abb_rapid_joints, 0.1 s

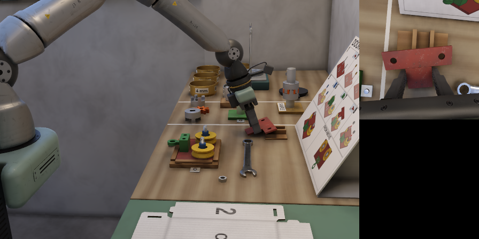R joints 36 58 -27 82 22 31 13, 403 -559 22, 0 -32 -95, -98 -17 5, 47. Torso joints 526. Camera -811 -531 459, 94 14 -32, 14 -99 -4
MoveAbsJ [36.5,57.8,-27.1,81.6,21.6,30.6,13.4], vmax, fine, tool0;
g_MoveTo 47.4;
Set_torso [525.5];

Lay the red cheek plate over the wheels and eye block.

MoveAbsJ [36.2,56.5,-27.6,82.0,21.2,31.5,13.4], vmax, fine, tool0;
g_MoveTo 37.3;
